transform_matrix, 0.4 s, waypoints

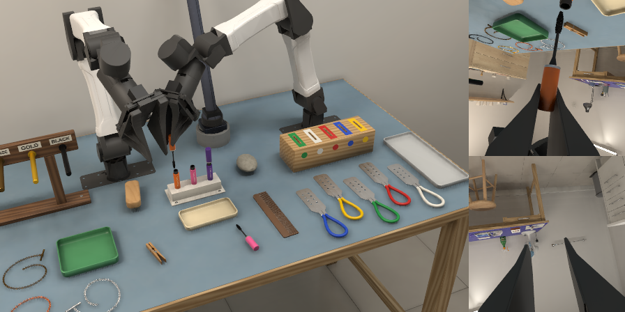R 383 -245 251, 76 30 -57, -36 93 1, 36. L 220 -177 170, 55 -62 -55, 75 67 0, 14. Camera 1299 -409 854, -78 28 -56, 37 93 -4
right matrix: -0.537 -0.362 0.762 0.383 -0.199 0.932 0.303 -0.245 -0.820 0.011 -0.572 0.251; gripper: 0.036
left matrix: -0.369 0.746 0.554 0.220 0.412 0.666 -0.622 -0.177 -0.833 -0.001 -0.553 0.170; gripper: 0.014

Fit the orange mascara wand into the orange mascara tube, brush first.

right matrix: -0.537 -0.363 0.762 0.383 -0.198 0.932 0.305 -0.245 -0.820 0.012 -0.572 0.251
left matrix: -0.369 0.745 0.556 0.221 0.437 0.667 -0.603 -0.178 -0.820 0.020 -0.572 0.156; gripper: 0.004
